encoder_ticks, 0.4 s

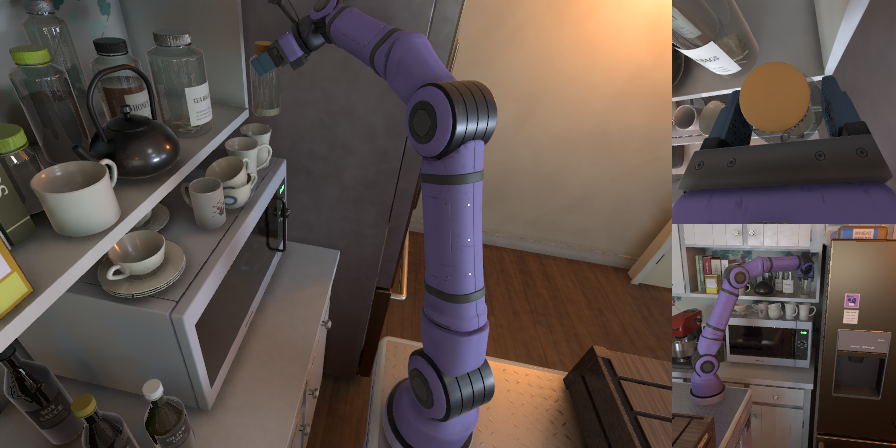R joints 56 18 5 68 46 62 117, 742 -546 629, 82 1 -57, 1 -100 0, 71. Camera 424 334 866, 10 -79 -61, -98 -18 8
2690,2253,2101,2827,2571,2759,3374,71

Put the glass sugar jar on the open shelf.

2678,2263,2097,2810,2560,2752,3392,60
